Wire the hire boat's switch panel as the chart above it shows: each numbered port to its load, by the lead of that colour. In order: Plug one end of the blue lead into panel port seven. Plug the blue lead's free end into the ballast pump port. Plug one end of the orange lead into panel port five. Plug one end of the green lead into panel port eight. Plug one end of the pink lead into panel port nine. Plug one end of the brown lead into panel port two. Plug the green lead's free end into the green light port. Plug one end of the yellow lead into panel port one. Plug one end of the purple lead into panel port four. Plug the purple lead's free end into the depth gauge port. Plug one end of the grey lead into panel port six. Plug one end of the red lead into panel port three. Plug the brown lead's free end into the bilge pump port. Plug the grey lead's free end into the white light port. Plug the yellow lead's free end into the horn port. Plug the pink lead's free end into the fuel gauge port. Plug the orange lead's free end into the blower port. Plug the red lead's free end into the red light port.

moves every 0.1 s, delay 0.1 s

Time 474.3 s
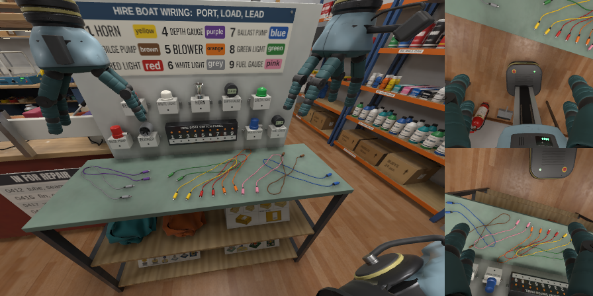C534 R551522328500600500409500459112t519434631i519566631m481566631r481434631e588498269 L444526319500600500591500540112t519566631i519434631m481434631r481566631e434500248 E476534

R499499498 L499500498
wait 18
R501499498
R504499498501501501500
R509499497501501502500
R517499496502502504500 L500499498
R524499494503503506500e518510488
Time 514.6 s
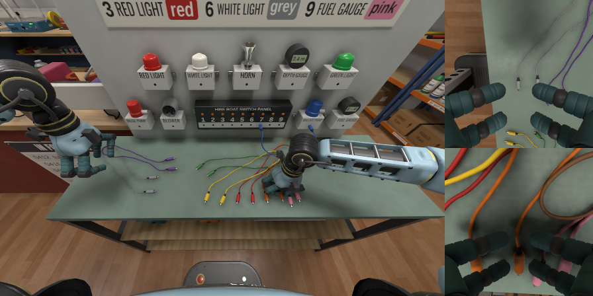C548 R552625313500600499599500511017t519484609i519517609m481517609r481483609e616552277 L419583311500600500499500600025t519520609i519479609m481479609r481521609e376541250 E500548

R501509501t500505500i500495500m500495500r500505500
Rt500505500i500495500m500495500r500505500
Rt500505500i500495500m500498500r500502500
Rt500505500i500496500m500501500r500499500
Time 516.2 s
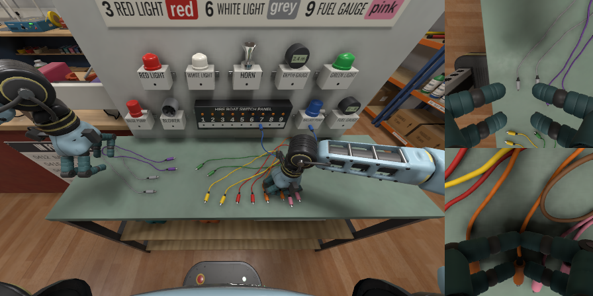C548 R552626314500600500599500511000t519495608i519508608m481512608r481489607e616552277 L419583311500600500499500600025t519520609i519479609m481479609r481521609e376541250 E500548

R499436501500505500500e501476496
R497437505499513500500
R494451511499529500500
R490468517499546500500
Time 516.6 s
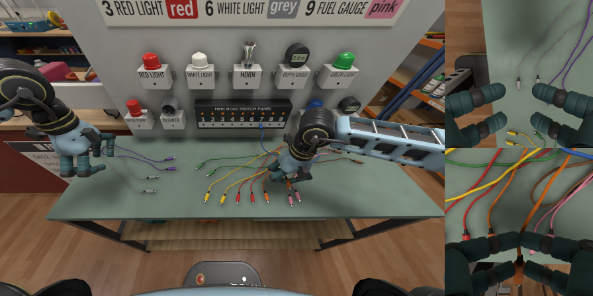C548 R551604315500600501600500503000t519495608i519508608m481512608r481489607e617545275 L419582311500600500499500600025t519520609i519479609m481479609r481521609e376541250 E500548

R487481520499558500500
R485488520499563500500
R484490519499565500500e483490518
R482492518500565501500e482489517
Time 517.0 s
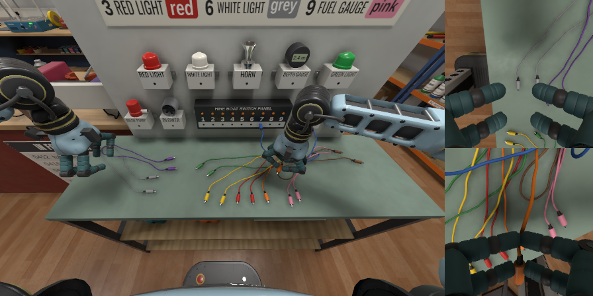C548 R548598321500600499586500448000t519495608i519508608m481512608r481489607e613541281 L419582311500600500499500600025t519520609i519479609m481479609r481521609e376541250 E500548

R481492517501566501500
R479493516501565501500
R478493516500566501500
R476494516500566501500
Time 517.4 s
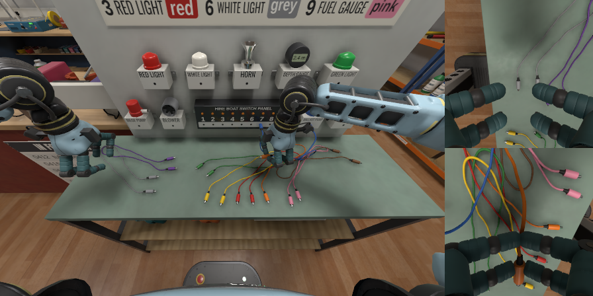C548 R541595327499600500525500403000t519495608i519508608m481512608r481489607e606538286 L419582311500600500499500600025t519520609i519479609m481479609r481521609e376541250 E500548

R473494516501566501500
R471495516501565500500e472488517
R470495517501565500500
R470496519501564501500
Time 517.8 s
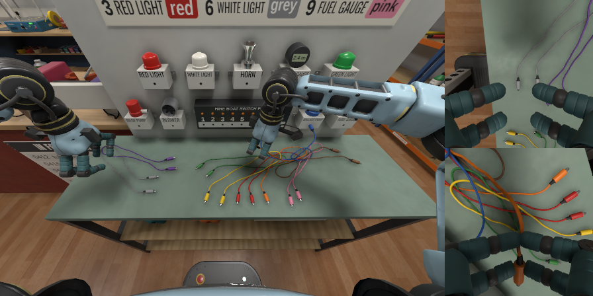C548 R531593334499600501442500418000t519495608i519507608m481512608r481489607e598536292 L419582311500600500499500600025t519520609i519479609m481479609r481521609e376541249 E500548

R473501523501559501500
R479508528501553501500
R487514532501543500500
R493517533501534500500
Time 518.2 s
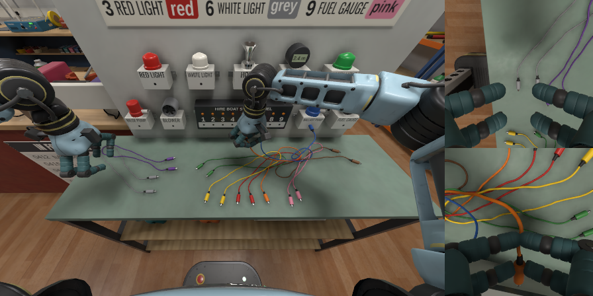C548 R522594342500600502404500473000t519495608i519507608m481512608r481489607e587533298 L419582311500600500499500600025t519520609i519479609m481479609r481521609e376541250 E500548

R497513528501522500500
R499508520
R500503511502504501500
hold
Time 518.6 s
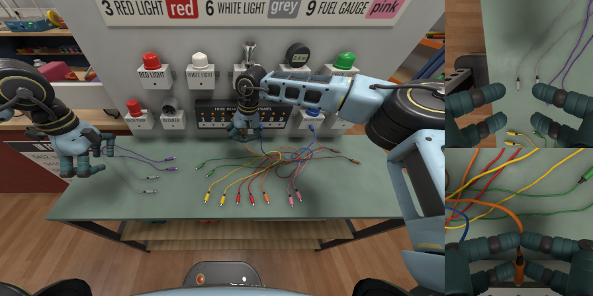C548 R520598352501600502400501498000t519495608i519507608m481512608r481489607e579536301 L419582311500600500499500600025t519520609i519479609m481479609r481521609e376541249 E500548

hold
hold
R501499499500500500500
hold
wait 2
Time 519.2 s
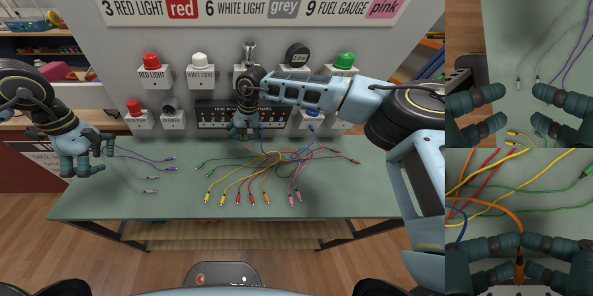C548 R520598353500600503400500499000t519495608i519507608m481512608r481489607e579536301 L419582311501600500499500600025t519520609i519479609m481479609r481521609e376541249 E500548

R502500499
R502500503t500509493i500486489m500486489r500514490
R502500507501499500500i500486488r500514489
R501500512501498500500t500509492m500485488
R501501514501497500500i500485488r500514489
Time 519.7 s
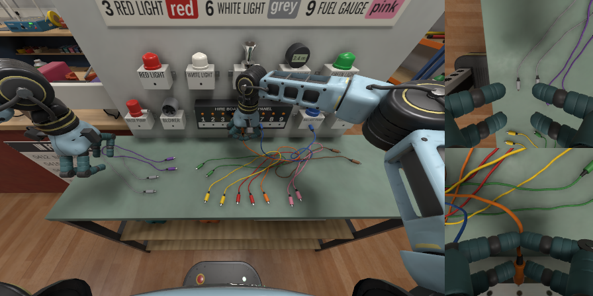C548 R520599354500600504400500498000t519495608i519507608m481512608r481489607e578537302 L419582311501600500499500600025t519520609i519479609m481479609r481521609e376541249 E500548

R501501514
R501501513
R501500512t500510492
R501500513
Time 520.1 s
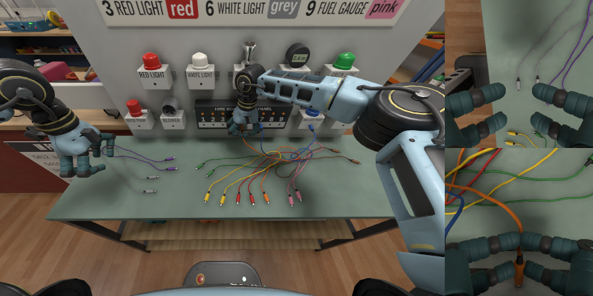C548 R520599358500600504400500496000t519495608i519507608m481511608r481489607e575538303 L419582311500600500499500600025t519520609i519479609m481479609r481521609e376541249 E500548

R501501512
R501502511
R501501505
R501501501
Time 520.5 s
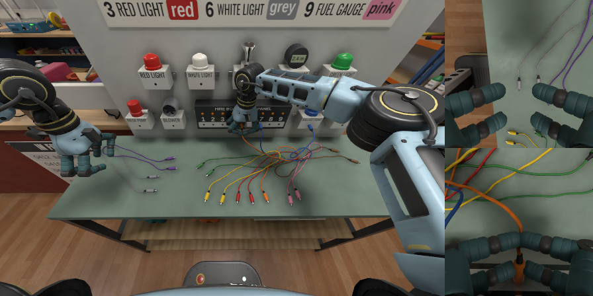C548 R520599362500600505400500496000t519495608i519507608m481511608r481489607e573539305 L419582312500600500499500600025t519520609i519479609m481479609r481521609e376541251 E500548

R501501498
R501500496
R501500496
hold
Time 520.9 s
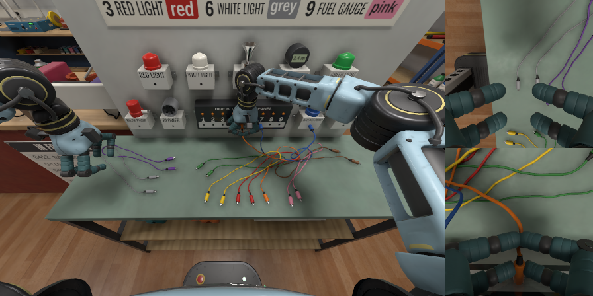C548 R520599360500600505400500496000t519495608i519507608m481511608r481489607e574538303 L419582312501600500499500600025t519520609i519479609m481479609r481521609e376541250 E500548

hold
hold
Rt500508493i500488489m500487490r500513490 L494499498500494500500
R501500498t500499498i500497496m500495496r500504496 L487498497500486500500
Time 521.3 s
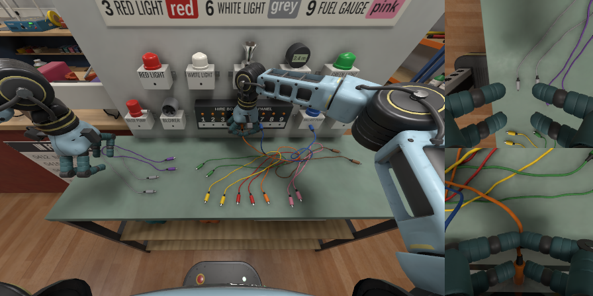C548 R520599360500600504400500496000t519495608i519507608m481511608r481489607e574538303 L419582311501600500499500600025t519520609i519479609m481479609r481521609e376541249 E500548

R501500499t500488500i500509500m500505500r500494500 L475497495500474500500
Rt500486501i500514501m500509501r500490501 L467497494500466501500
Rt500485502i500515502m500510502r500490502 L468498494500467501500
R501499499t500493501i500509501 L475498496499474501500
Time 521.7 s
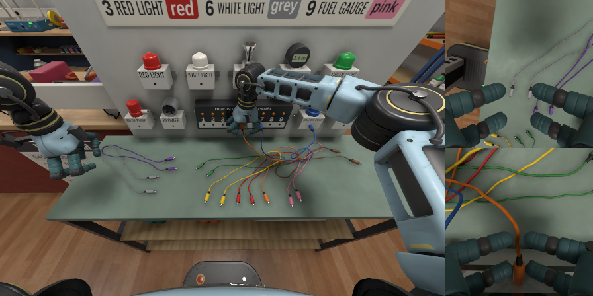C548 R520599360500600504400500496010t519486608i519513608m481515608r481485607e574538303 L412582310501600500475500597025t519520609i519479609m481479609r481521609e375546246 E500548

R501495498i500503501m500503501r500497501 L486499497499484501500
R501491495500499500500 L494499498
R501484486499494500500m500499500r500501500
R499479474499487500500
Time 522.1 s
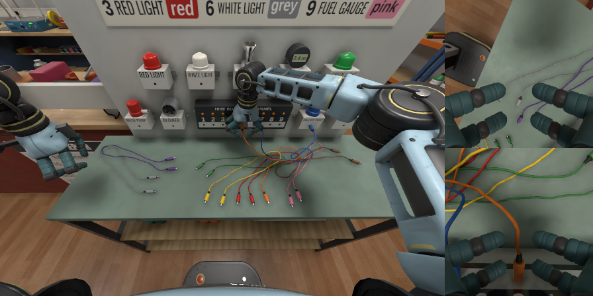C548 R520597359500600504400500495026t519479609i519521609m481521609r481479609e575537303 L405581309500600500452500588025t519520609i519479609m481479609r481521609e374549243 E500548

R498477457498475500500
R495479445497464500500
R490485443496453499500e515490492 L501499499
R483491451497446499500e503494497
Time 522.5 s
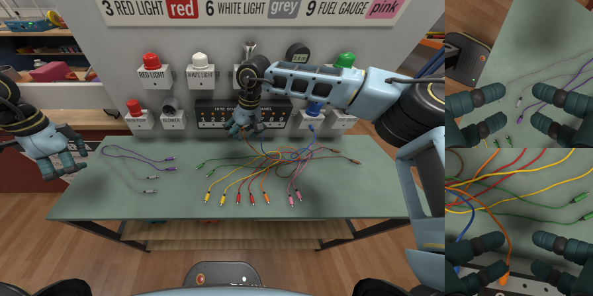C548 R519590345499600502406500465026t519479609i519521609m481520609r481480609e581533300 L405581309500600500452500588025t519520609i519479609m481479609r481521609e374549243 E500548

R474500465497441499500
R466505479498438499500
R461509492499436500500
R459510500499436501500
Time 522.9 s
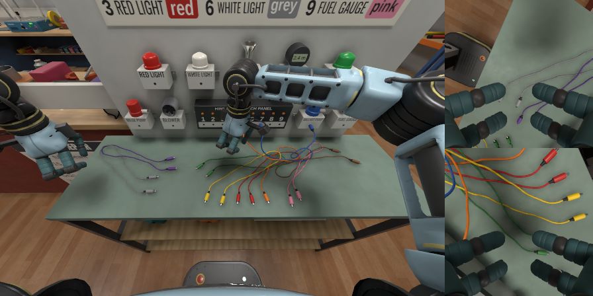C548 R510590334501600500450500413026t519479609i519521609m481520609r481480609e580532300 L405581309500600500452500588025t519520609i519479609m481479609r481521609e374549243 E500548

R457510507500436501500
R455511511500436501500
R454513515501437501500
R456518518501442501500
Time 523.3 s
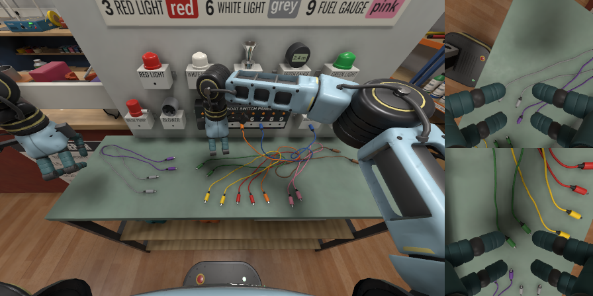C548 R497593336501600499514499401026t519479609i519521610m481520609r481480609e566537304 L405581309500600500452500588025t519520609i519479609m481479609r481521609e374549243 E500548

R465532515501454501500
R476547511501469501500
R488559505501483501500
R496563502
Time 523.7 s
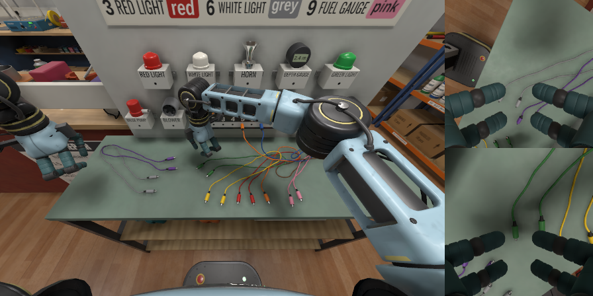C548 R484603341501600498566498425025t519479609i519521610m481520609r481480609e551544305 L405581309500600500452500588025t519520609i519479609m481479609r481521609e375549243 E500548

R500552500
R502536499
R502519499
hold
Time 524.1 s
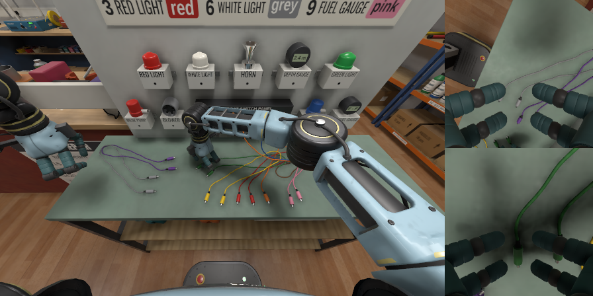C548 R482621342501600499571498430025t519479609i519521610m481520609r481480609e547553304 L405581309500600500452500588025t519520609i519479609m481479609r481521609e374549243 E500548

hold
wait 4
L502499499
R502499499
hold
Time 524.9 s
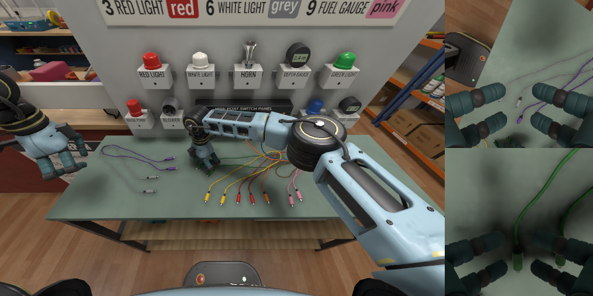C548 R483623342501600499571499429025t519479609i519521610m481520609r481480609e548554304 L405581309500600500452500588025t519520609i519479609m481479609r481521609e374549243 E500548

hold
hold
R501504500t500505500i500495500m500495500r500505500
R500509500501500501500
R500513501t500505500i500495500m500495500r500505500
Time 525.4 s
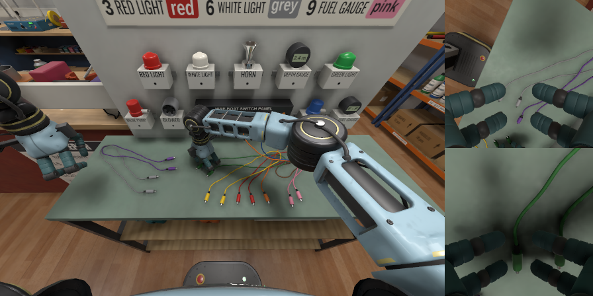C548 R483623342501600499571499429025t519479609i519521610m481520609r481480609e548554304 L406581309500600500452500588025t519520609i519479609m481479609r481521609e374548243 E500548

R501513501t500505500i500495500m500495500r500505500
R501508500t500505500i500495500m500495500r500505500
Rt500505500i500495500m500495500r500505500
Rt500505500i500495500m500500501r500500501
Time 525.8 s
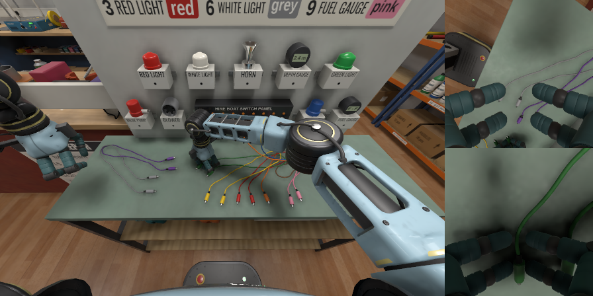C548 R483627343500600500571500429010t519487609i519513609m481513609r481487609e548556304 L406581309500600500452500588025t519520609i519479609m481479609r481521609e374548244 E500548

Rt500505500i500495500m500501500r500499500
Rt500505500i500495500
R501503499t500504501i500496501
Rt500504501i500496501
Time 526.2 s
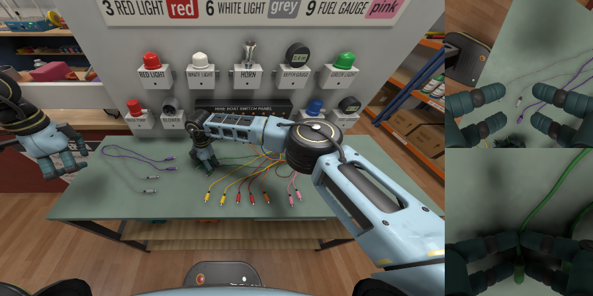C548 R483627343500600500571500429000t519493608i519508608m481513608r481487608e547557305 L406581310500600500452500588025t519520609i519479609m481479609r481521609e374548244 E500548

Rt500500501i500499500
Rt500503497i500495496m500494497r500506497
Rt500506495i500490493m500489494r500511494
Rt500508493i500488490m500487491r500513491
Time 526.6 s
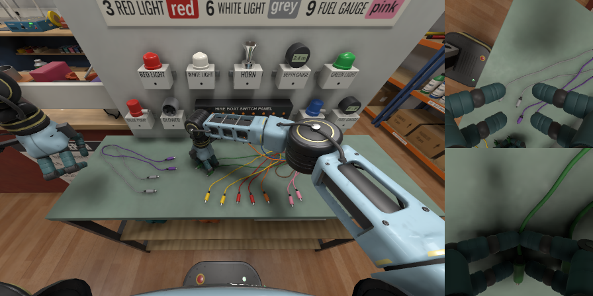C548 R483627343500600501571500429000t519494609i519508609m481513608r481487608e547556305 L406581310500600500452500588025t519520609i519479609m481479609r481521609e374548244 E500548

R501501499t500508494i500488491
R501493499m500489492r500511492
R501481499t500507495
R501461499i500489492
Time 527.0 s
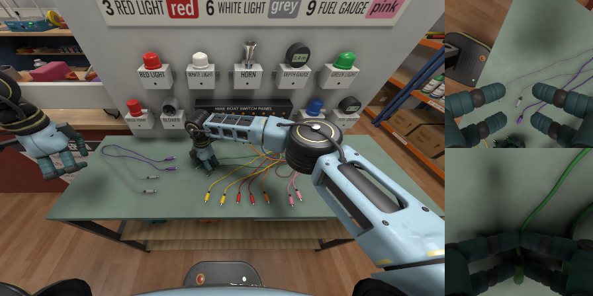C548 R483627343500600500571500429000t519494608i519507608m481511608r481489608e548556304 L406581309500600500452500588025t519520609i519479609m481479609r481521609e374548244 E500548

R502443498
R505431497500502500500
R511429495500508500500
R530441490499523500500
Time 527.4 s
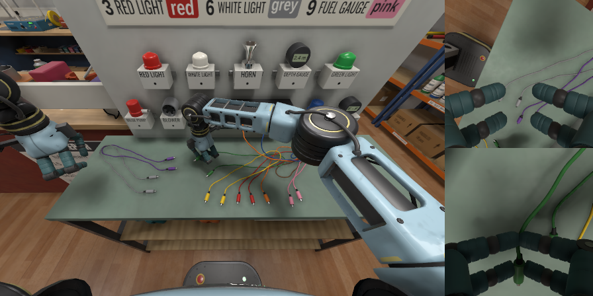C548 R483611343500600501571501429000t519494608i519506608m481511608r481489608e550548305 L406581309500600500452500588025t519520609i519479609m481479609r481521609e374548243 E500548

R551457485499540500500e553472498
R569473481499554501500e571477493 L502499499
R577483480499562501500
R579491481498566501500
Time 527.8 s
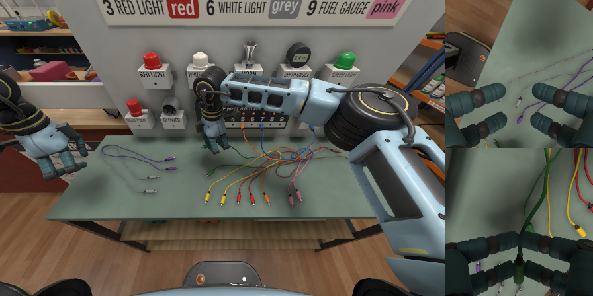C548 R497594339499600501539502408000t519494608i519506608m481511608r481489608e567538304 L406581309500600500452500588025t519520609i519479609m481479609r481521609e375548243 E500548

R577496485498567501500
R574499490498567501500
R572500496498567500500
R571501504498567500500
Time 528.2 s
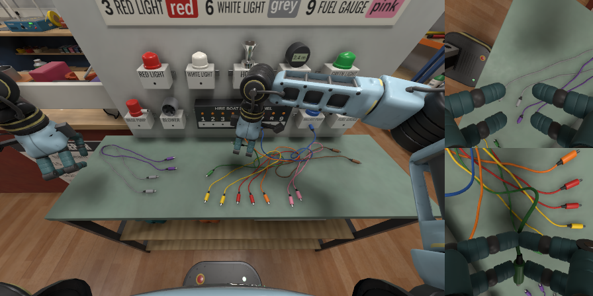C548 R522592334497600503464502407000t519494609i519506608m481511608r481489608e591535296 L405581309500600500452500588025t519520609i519479609m481479609r481521609e374548243 E500548

R567502513499566500500e535502475
R555506523499560500500e520502485
R539511529499551500500e506503496
R521515534500539500500e492504508
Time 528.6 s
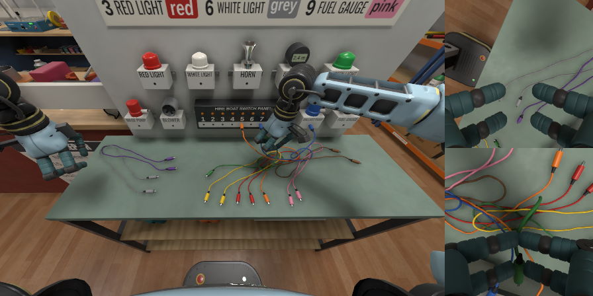C548 R542592337498600503413500450000t519494609i519506608m481511608r481489608e604536288 L405581309500600500452500588025t519520609i519479609m481479609r481521609e374548244 E500548

R507517535500529499500
R501514530501518499500
R499508522
R500503512501504500500
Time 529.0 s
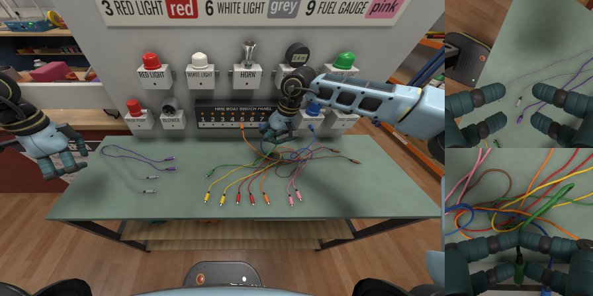C548 R549598350499600502400499496000t519494609i519506608m481511608r481489608e600538291 L405581309500600500452500588025t519520609i519479609m481479609r481521609e374548243 E500548

R500501504501501500500
R501500500
hold
hold
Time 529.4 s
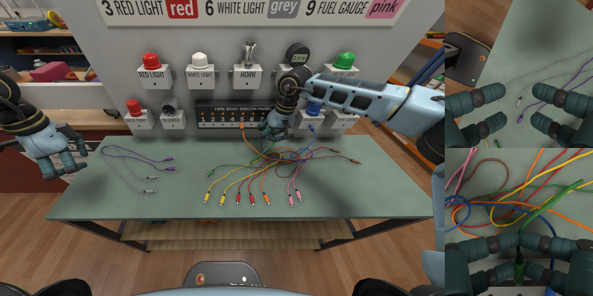C548 R549599353500600503400500499000t519494609i519506608m481511608r481489608e598538293 L405581309500600500452500588025t519520609i519479609m481479609r481521609e374549243 E500548

hold
hold
R500499503500499500500t500509493i500487490m500487491r500513491
R500499507t500510492i500486488m500486489r500514489
R500499512500498500500m500485489r500515489
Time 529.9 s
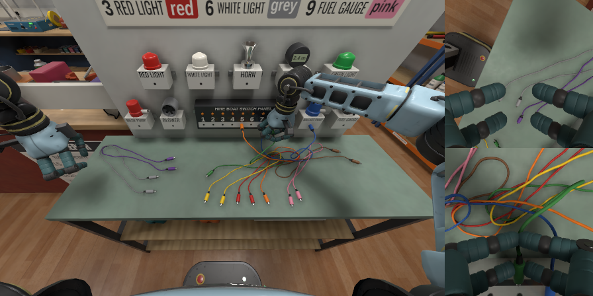C548 R549599353500600503400500498000t519494609i519506608m481511608r481489608e598538293 L405581309500600500452500588025t519520609i519479609m481479609r481521609e374549243 E500548

R500500515500498500500t500510491
R500500516
R500500514m500485488r500515488
R501500513
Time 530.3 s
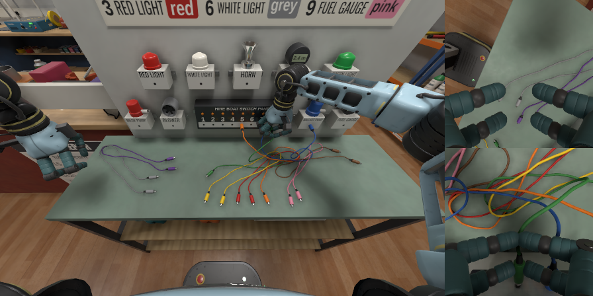C548 R549599358500600503400500496000t519494608i519506608m481511608r481489608e595539295 L405581309500600500452500588025t519520609i519479609m481479609r481521609e374549243 E500548

R501501513
R500502512
R500502510
R501501504
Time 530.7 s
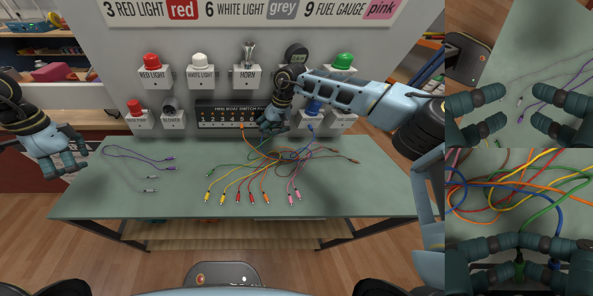C548 R548599362500600503400500496000t519494608i519506608m481511608r481489608e592540298 L405581310500600500452500588025t519520609i519479609m481479609r481521609e374548245 E500548

R501501501
R500500498
R500500496
R500500496
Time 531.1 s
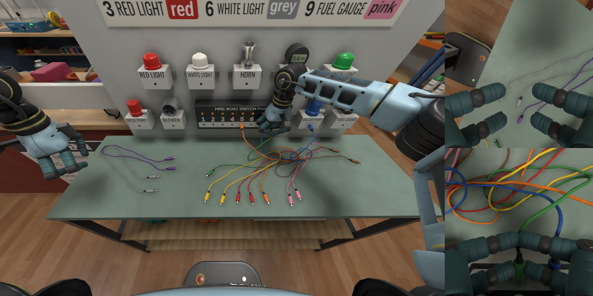C548 R549599361500600504400500497000t519494608i519506608m481511608r481489608e593539297 L405581310500600500452500588025t519520609i519479609m481479609r481521609e374548244 E500548

hold
hold
hold
Rt500508493i500488490m500487490r500513490
R500500498t500499497i500498496m500495496r500505496
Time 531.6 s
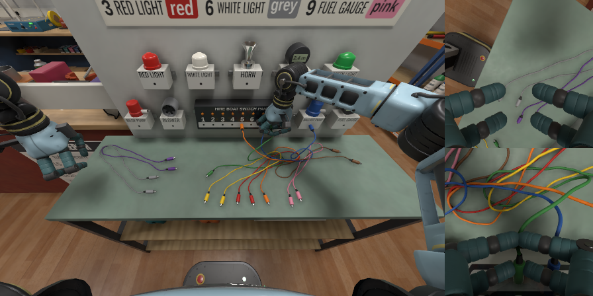C548 R549598360500600503400500497000t519494608i519506608m481511608r481489608e593539296 L405581309500600500452500588025t519520609i519479609m481479609r481521609e374549243 E500548

R500500499t500489500i500510500m500506500r500494500
Rt500488500i500514501m500509501r500491501
Rt500487502i500515503m500510502r500490501
R500499499t500493501i500509502m500509502r500493501
R500495498i500504501m500508502r500497501
